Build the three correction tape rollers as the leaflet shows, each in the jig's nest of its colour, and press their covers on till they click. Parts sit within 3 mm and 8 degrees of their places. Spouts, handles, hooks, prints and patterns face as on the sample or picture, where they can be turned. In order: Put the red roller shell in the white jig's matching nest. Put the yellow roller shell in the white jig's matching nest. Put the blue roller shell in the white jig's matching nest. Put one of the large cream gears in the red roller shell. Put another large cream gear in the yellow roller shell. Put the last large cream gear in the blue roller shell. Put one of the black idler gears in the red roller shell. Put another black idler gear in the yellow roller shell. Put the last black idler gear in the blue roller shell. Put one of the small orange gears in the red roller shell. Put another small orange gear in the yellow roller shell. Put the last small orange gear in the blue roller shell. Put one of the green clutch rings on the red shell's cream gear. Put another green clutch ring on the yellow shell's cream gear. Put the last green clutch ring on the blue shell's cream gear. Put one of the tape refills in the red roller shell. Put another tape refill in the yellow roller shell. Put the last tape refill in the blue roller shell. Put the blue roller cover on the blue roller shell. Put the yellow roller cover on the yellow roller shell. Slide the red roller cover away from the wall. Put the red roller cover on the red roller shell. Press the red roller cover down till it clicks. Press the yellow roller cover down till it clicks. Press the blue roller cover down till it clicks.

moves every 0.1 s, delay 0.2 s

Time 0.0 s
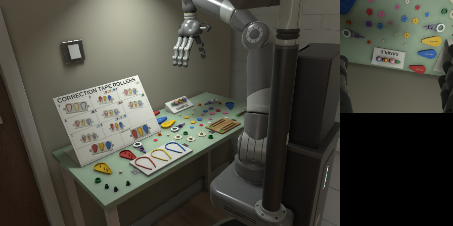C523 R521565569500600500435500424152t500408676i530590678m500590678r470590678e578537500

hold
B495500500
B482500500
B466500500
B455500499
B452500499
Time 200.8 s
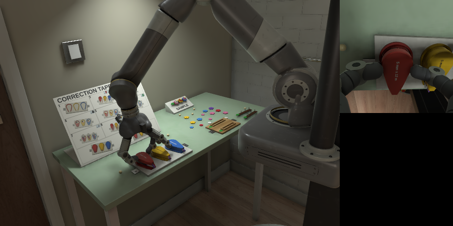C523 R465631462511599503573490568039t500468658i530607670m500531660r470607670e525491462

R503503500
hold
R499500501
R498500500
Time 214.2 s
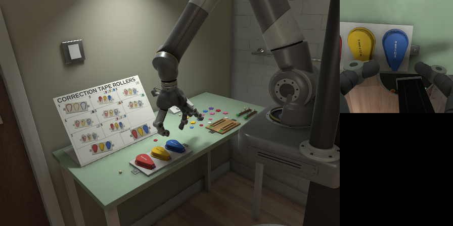C523 R496613485502600503574497567071t500453671i530624657m500548676r470624657e560471460

R504485496t500470500m500528500
R503491497t500477499m500520500
Rt500485499
Rt500493499m500503500
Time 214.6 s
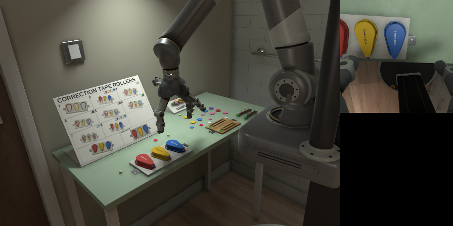C523 R498604482502600503574497567144t500417677i530624657m500584678r470624657e565469455

hold
hold
hold
hold
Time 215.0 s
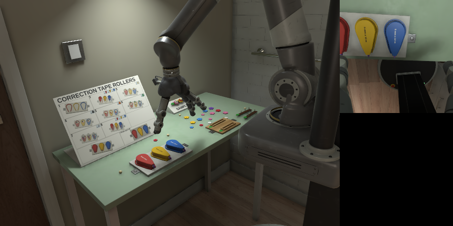C523 R498604482503600502574497567152t500407676i530624657m500590678r470624657e565469455

hold
hold
hold
hold
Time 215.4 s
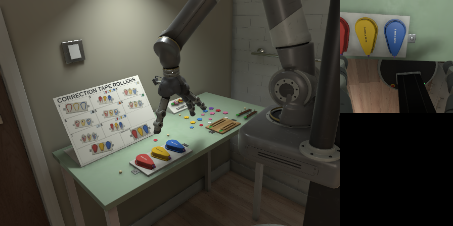C523 R498604482503600502574496567152t500407676i530624657m500590678r470624657e565469455

hold
hold
hold
hold
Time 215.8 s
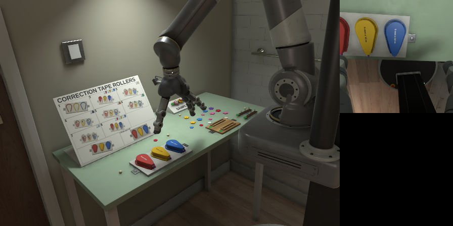C523 R498604482503600502574497567152t500407676i530624657m500590678r470624657e565469455

done
